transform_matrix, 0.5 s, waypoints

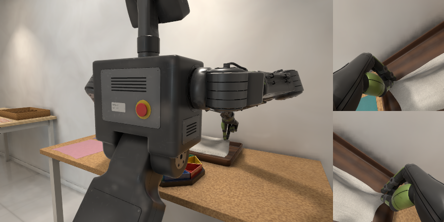R 612 -82 94, 11 5 -99, 99 1 11, 0, tips 15 32 124, 23 46 124, 5 42 122, -10 43 56, -22 42 51. L 611 118 92, 10 -7 -99, -99 1 -10, 0, tips 13 -44 122, 24 -49 125, 4 -53 123, -10 -43 56, -22 -42 51. Base. Camera -448 -349 386, 85 51 -14, 52 -85 1
right matrix: -0.016 0.994 0.110 0.612 0.998 0.010 0.054 -0.082 0.053 0.110 -0.992 0.094; gripper: 0.000; thumb: 0.015 0.032 0.124; index: 0.023 0.046 0.124; middle: 0.005 0.042 0.122; ring: -0.010 0.043 0.056; little: -0.022 0.042 0.051
left matrix: -0.020 -0.995 0.100 0.611 -0.997 0.013 -0.072 0.118 0.070 -0.101 -0.992 0.092; gripper: 0.000; thumb: 0.013 -0.044 0.122; index: 0.024 -0.049 0.125; middle: 0.004 -0.053 0.123; ring: -0.010 -0.043 0.056; little: -0.022 -0.042 0.051
base: 0.000 0.000 0.000

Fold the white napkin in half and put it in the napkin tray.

right matrix: -0.018 0.990 0.142 0.652 0.998 0.010 0.060 -0.082 0.058 0.143 -0.988 0.062; thumb: 0.019 0.069 0.107; index: 0.018 0.030 0.116; middle: 0.004 0.031 0.114; ring: -0.010 0.044 0.056
left matrix: -0.024 -0.991 0.134 0.651 -0.997 0.014 -0.072 0.118 0.069 -0.136 -0.988 0.061; thumb: 0.019 -0.072 0.106; index: 0.017 -0.031 0.116; middle: 0.005 -0.042 0.117; ring: -0.011 -0.042 0.056; little: -0.021 -0.042 0.051
